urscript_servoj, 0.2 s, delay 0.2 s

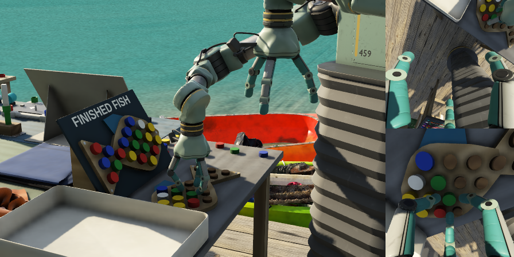R joints 51 48 -69 98 -148 102 44, 468 -289 47, 0 -1 -100, -88 48 -1, 42, tips 0 -29 146, 25 15 146, -25 15 146. L joints 100 13 -86 98 -119 117 -43, 452 -7 341, 0 0 -100, 0 -100 0, 142, tips 0 82 147, 71 -41 147, -71 -41 147. Torso joints 477. Base. Camera 1198 738 601, -56 -78 -30, -81 58 -1
servoj([0.8952, 0.8360, -1.2052, 1.7166, -2.5912, 1.7831, 0.7680]) # right
rq_move(180) # right
set_thumb([0.000, -0.029, 0.146]) # right
set_index([0.025, 0.015, 0.146]) # right
set_middle([-0.025, 0.015, 0.146]) # right
servoj([1.7469, 0.2220, -1.4941, 1.7052, -2.0719, 2.0419, -0.7567]) # left
rq_move(0) # left
set_thumb([0.000, 0.082, 0.147]) # left
set_index([0.071, -0.041, 0.147]) # left
set_middle([-0.071, -0.041, 0.147]) # left
set_torso([0.477])
set_base([0.000, 0.000, 0.0000])

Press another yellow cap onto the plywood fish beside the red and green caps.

servoj([0.7337, 1.0768, -1.0814, 1.8819, -2.5394, 1.7166, 0.9876]) # right
rq_move(176) # right
set_index([0.026, 0.015, 0.147]) # right
set_middle([-0.026, 0.015, 0.146]) # right
servoj([1.7465, 0.2215, -1.4942, 1.7059, -2.0721, 2.0418, -0.7557]) # left
set_base([0.000, 0.000, -0.0001])
